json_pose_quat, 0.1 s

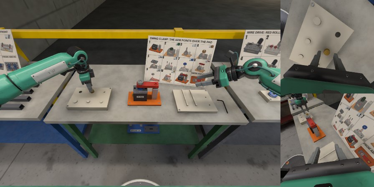R 605 -305 981, 35 74 -58, 90 -43 0, 52. L 654 300 887, 0 0 -100, 94 35 0, 44. Base. Head 0 46. Camera 136 -1 1374, 69 0 -72, 0 -100 0
{"right": {"position": [0.605, -0.305, 0.981], "rotation": [0.244, -0.750, -0.477, -0.387], "gripper": 0.052}, "left": {"position": [0.654, 0.300, 0.887], "rotation": [0.002, -0.571, -0.821, 0.001], "gripper": 0.044}, "base": [0.000, 0.000, 0.000], "head": [0.000, 0.802]}

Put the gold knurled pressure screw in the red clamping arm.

{"left": {"position": [0.654, 0.298, 0.872]}}
